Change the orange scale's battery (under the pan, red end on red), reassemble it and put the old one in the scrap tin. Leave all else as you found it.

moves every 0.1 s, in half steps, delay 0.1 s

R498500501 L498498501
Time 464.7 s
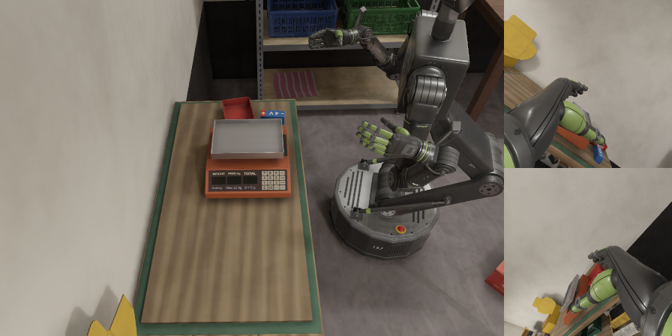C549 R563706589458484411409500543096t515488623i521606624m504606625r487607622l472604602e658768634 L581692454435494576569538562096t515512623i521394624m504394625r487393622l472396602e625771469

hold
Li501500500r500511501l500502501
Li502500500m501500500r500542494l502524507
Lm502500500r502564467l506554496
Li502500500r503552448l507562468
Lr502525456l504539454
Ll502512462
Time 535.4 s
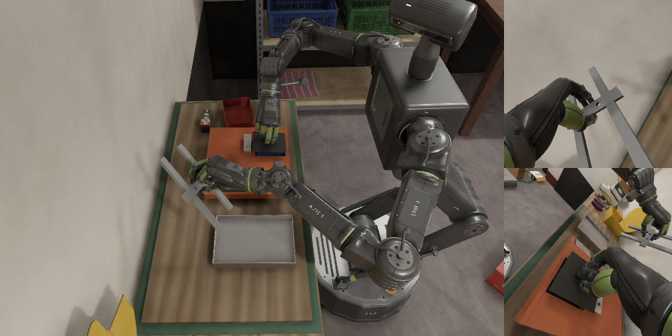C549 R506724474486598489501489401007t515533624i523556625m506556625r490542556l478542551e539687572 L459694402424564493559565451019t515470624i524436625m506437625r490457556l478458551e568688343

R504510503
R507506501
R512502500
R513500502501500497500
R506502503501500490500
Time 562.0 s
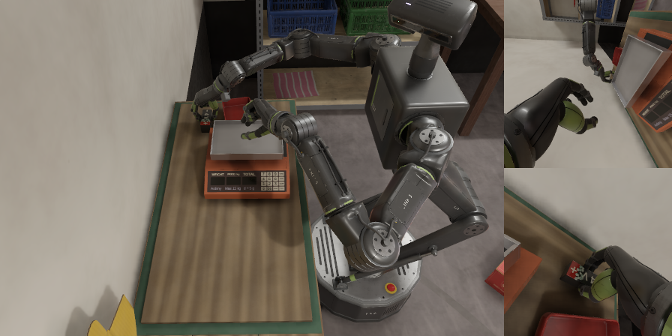C549 R447742522494600500400494504030t515524624i524569625m507570625r491540559l479540553e538694568 L489681439426565517492516402031t514477624i523430625m506430625r490460566l478461559e557683350

R515434503500498500500
R534426509502496499500r499501499l500501499
R567444518502490499500
R595468523501484497500e559484570
R601490526500484496500t503525492r500501499l500501499e565486569
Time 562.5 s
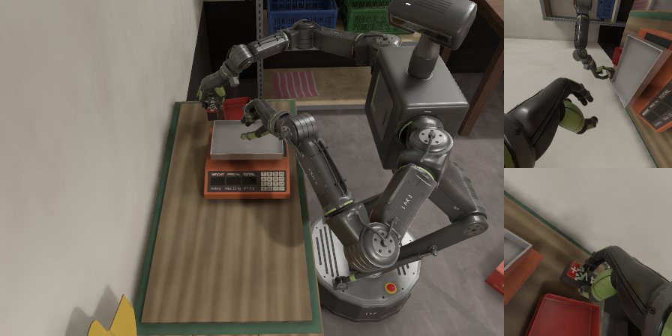C549 R457728525494600501400494499030t515524624i524569625m507569625r490541557l479541552e541689574 L489681439426565517492516402031t514477624i523430625m506430625r490460566l478461559e557683349

R590496523500486496500
R571500518500488496500
R554500511500490496500r500501499
R531498506
hold
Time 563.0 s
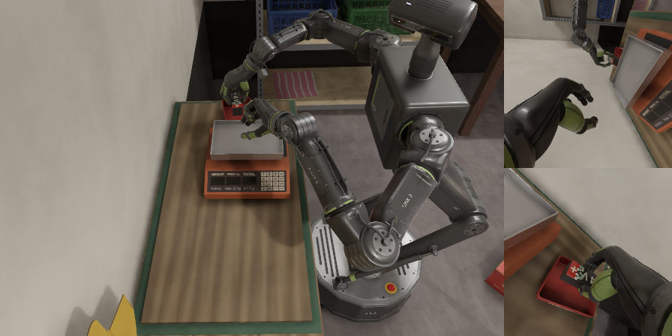C549 R477728530497600500401497488030t516524624i524569625m507569625r490542556l478541551e556687588 L489681439426565517492516402031t514477624i523430625m506430625r490460566l478461559e557683350

R502496499500500500500
hold
hold
hold
R500514504500496500500
R498534508500494500500
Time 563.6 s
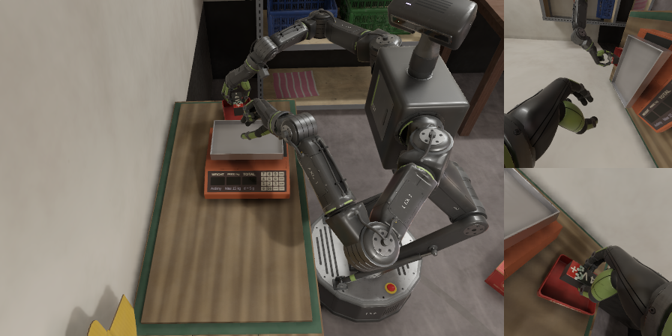C549 R477728530497600500401497488030t516524624i524569625m507570625r490543556l478541551e557687588 L489681439426565517492516402031t514477624i523430625m506430625r490460566l478461559e557683350

R499548507502496499500
R501546502
R502540499
R502528499
R503512501
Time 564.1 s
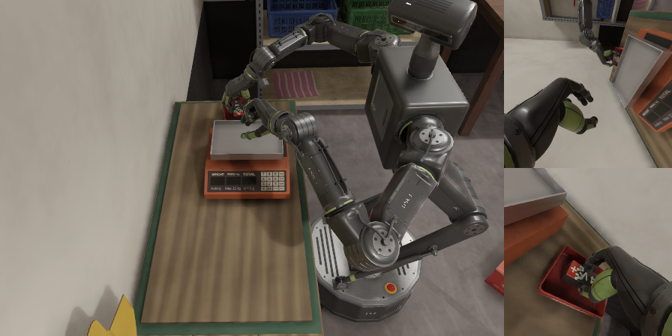C549 R476740531497600501401498485030t516524624i524569625m507570625r490543556l478541551e558691588 L489681439426565517492516402031t514477624i523430625m506430625r490460566l478461559e557683350

hold
R502502499500500500500
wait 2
Rt501519495i499491498m499490497
R502498499t500506499i500497500m500497499
R503494501t500499500i500501500m500501500
R503486501t500497500i500503500m500503500
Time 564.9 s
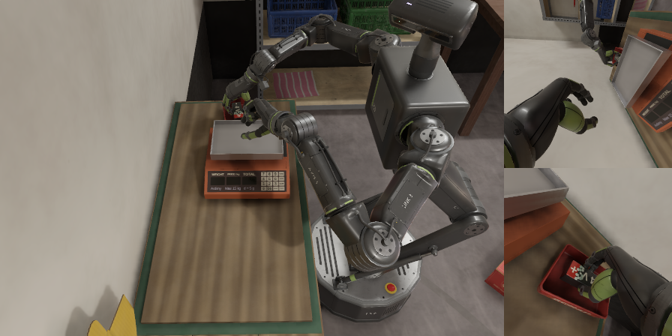C549 R476741531497600500401497485031t516523624i524569625m506569625r490543556l478541551e558692588 L489681439426565517492516402031t514477624i523430625m506430625r490460566l478461559e557683350

R502470499t500496500i500505500m500505500
R500452500500500504500t500496500i500506500m500505500r500500503l500500503
R490436503502500517500i500503500r500499504l500499503
R480424509503500530500r500498507l501498506
R470414512503500544500t499500500r500499504l500499504e520480516
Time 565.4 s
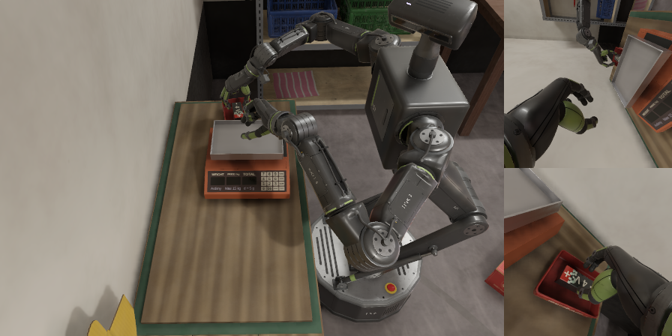C549 R475732532492600501402492485042t516518624i524575625m507575625r490542558l478541553e559689589 L489681439426565517492516402031t514477624i523430625m506430625r490460566l478461559e557683350

R463406516505500554500r500500504l500500503e522486515
R461404517508500560500r500500502l500500502
R461408517507500558500r500500502
R464416513505498554500r500500502
R467428511505500547500r500500502l500500501
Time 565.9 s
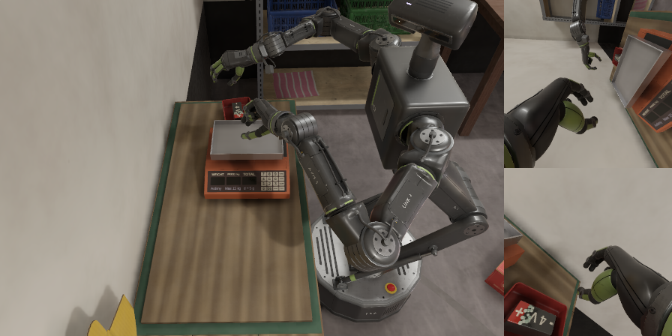C549 R464708536447585506416448483043t515518624i524575625m507576625r490541564l478540558e564687593 L489681439426565517492516402031t514477624i523430625m506430625r490460566l478461559e557683350

R474444510504500537500r500499501
R481458506502500529500r500499501
R491476505l501499501
R498490501501500506500
hold
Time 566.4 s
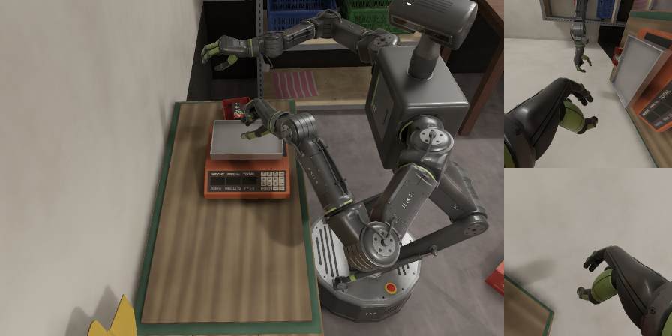C549 R457694538424565508435426481043t515518624i524575625m507576625r490540566l478540559e564690593 L489681439426565517492516402031t514477624i523430625m506430625r490460566l478461559e557683350

hold
hold
hold
hold
hold
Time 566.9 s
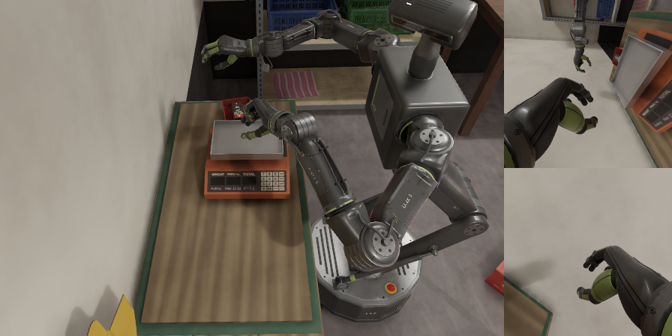C549 R456693538424564508436426481043t515518624i524575625m507576625r490540566l479539560e565690593 L489681439426565517492516402031t514477624i523430625m506430625r490460566l478461559e557683350

hold
hold
hold
hold
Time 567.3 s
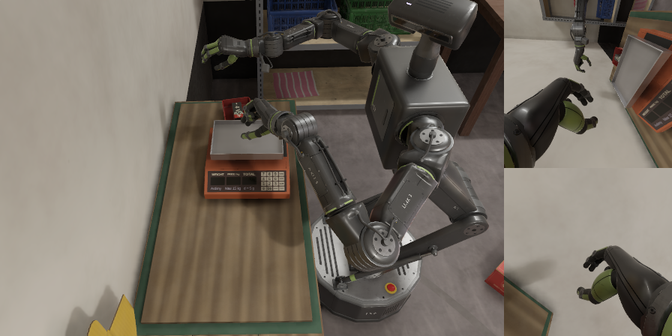C549 R456693538424564508436426481043t515518624i524575625m507576625r490540566l479539560e565690593 L489681439426565517492516402031t514477624i523430625m506430625r490460566l478461559e557683350

hold
hold
hold
hold
hold
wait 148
done
